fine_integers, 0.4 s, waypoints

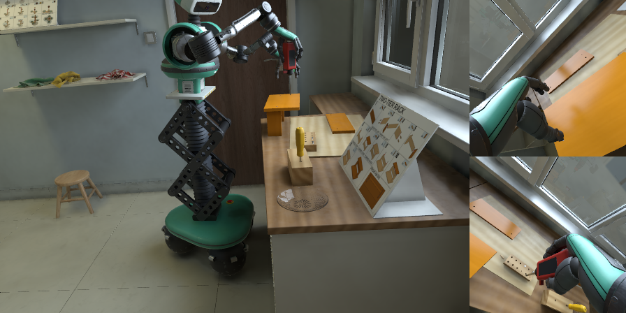R 475 -196 1128, 0 1 -100, 100 8 0, 33, tips -4 21 122, 20 65 124, 6 72 125, -12 78 122, -27 68 109. L 453 170 1002, 1 1 -100, -100 8 -1, 88, tips 15 5 124, 24 -98 125, 6 -98 125, -10 -40 66, -21 -39 60. Base. Camera 501 -1727 1291, -18 92 -36, 98 16 -9
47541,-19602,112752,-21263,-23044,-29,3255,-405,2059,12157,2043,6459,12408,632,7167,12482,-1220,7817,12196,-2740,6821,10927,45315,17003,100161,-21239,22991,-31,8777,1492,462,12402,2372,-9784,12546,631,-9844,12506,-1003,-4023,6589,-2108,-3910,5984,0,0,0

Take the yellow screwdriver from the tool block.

47560,-19750,112786,-21262,-23047,-31,1766,1148,6996,10158,1983,4276,11505,568,5676,11985,-1118,6985,12082,-2729,6861,10925,45327,16916,100172,-21235,22987,-19,8794,1470,521,12466,2321,-9790,12546,582,-9864,12503,-1010,-4040,6595,-2067,-3909,5983,446,-6508,1
